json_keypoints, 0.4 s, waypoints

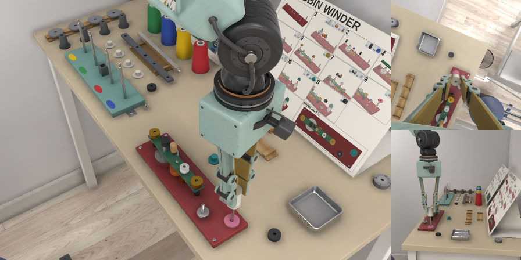R 691 -474 945, 0 0 -100, -97 -26 0, 27. Camera 358 -846 1602, 39 59 -71, 83 -56 -1
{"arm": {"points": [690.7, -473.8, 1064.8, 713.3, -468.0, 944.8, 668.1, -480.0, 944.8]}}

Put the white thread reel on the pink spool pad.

{"arm": {"points": [690.8, -473.9, 1055.1, 709.3, -469.2, 935.2, 672.7, -479.0, 935.1]}}
